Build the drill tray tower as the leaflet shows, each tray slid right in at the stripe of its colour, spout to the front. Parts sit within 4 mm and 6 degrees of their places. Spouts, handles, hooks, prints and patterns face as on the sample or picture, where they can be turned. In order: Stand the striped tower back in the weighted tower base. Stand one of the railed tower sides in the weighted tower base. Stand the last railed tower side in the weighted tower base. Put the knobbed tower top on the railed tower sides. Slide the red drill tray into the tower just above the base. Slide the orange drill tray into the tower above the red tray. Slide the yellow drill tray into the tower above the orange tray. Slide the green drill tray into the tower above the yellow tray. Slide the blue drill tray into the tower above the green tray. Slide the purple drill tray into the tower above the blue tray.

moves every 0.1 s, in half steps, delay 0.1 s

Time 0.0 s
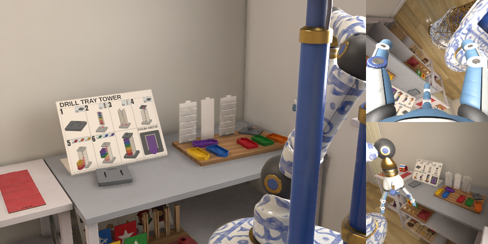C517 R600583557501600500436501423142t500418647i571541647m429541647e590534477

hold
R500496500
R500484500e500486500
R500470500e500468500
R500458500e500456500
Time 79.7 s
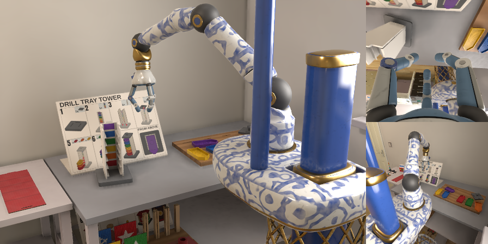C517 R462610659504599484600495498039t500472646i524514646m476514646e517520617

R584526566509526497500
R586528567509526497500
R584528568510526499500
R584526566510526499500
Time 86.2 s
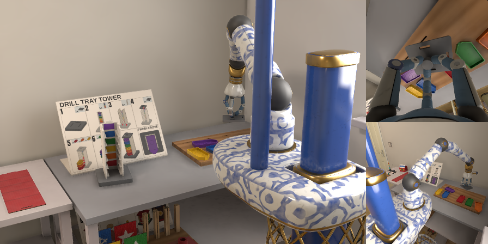C517 R548635728494599511567513427018t500484645i515509645m485509645e547531650

R417452436496462496500
R416454434494462497500
R414454436496460499500
R415454437496460499500
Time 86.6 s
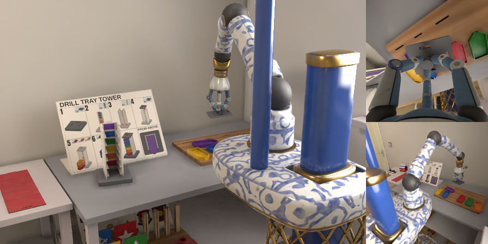C517 R528624713494600507587509451018t500484645i515509645m485509645e540519637

R415452437496462499500
R414454436496462499500
R414454436496460499500
R416458434496460499500
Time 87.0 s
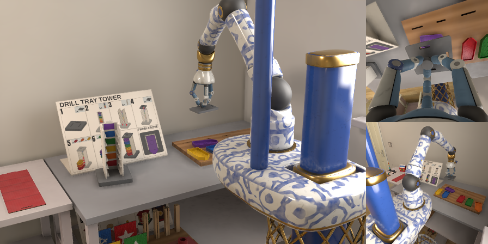C517 R512616701494600504596507474018t500484645i515509645m485509645e538514630

R416460434496460501500
R414464433496460501500
R413468432496460501500
R413474429496462501500
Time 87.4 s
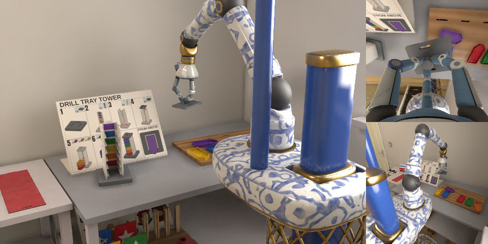C517 R492606685494600499600506507018t500484645i515509645m485509645e534510621

R413478429497462503500
R413482429497460503500
R414486427497460503500
R413492426497460503500
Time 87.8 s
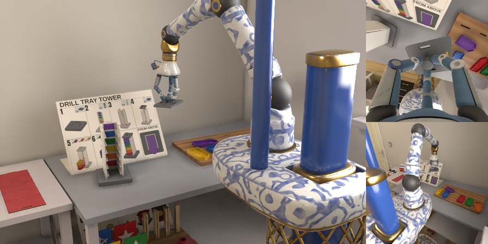C517 R474602670493600495594508534018t500484645i515509645m485509645e529511616

R411496425496460504500
R411500425496462504500
R414502425496462504500
R414504425497462506500
